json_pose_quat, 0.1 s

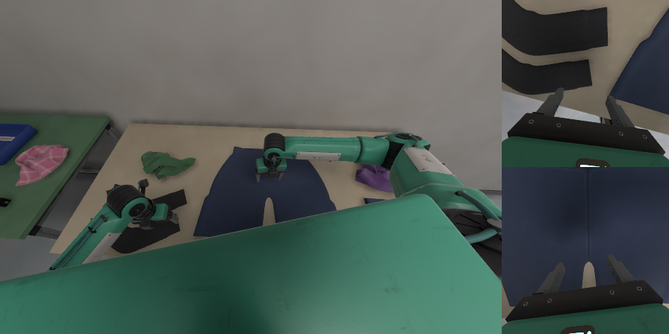R 452 -160 906, -1 0 -100, -9 -100 0, 83. L 347 274 912, 0 -1 -100, -10 -99 1, 83. Base. Head -11 57. Camera 122 -13 1547, 53 -11 -84, -20 -98 0
{"right": {"position": [0.452, -0.160, 0.906], "rotation": [0.000, -0.999, 0.047, 0.005], "gripper": 0.083}, "left": {"position": [0.347, 0.274, 0.912], "rotation": [0.004, 0.999, -0.051, 0.002], "gripper": 0.083}, "base": [0.000, 0.000, 0.000], "head": [-0.200, 1.001]}

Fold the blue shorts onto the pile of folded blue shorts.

{"right": {"position": [0.498, -0.142, 0.896], "rotation": [0.000, -0.998, 0.065, 0.005], "gripper": 0.077}, "left": {"position": [0.344, 0.251, 0.901], "rotation": [0.004, 0.998, -0.064, 0.001], "gripper": 0.077}}
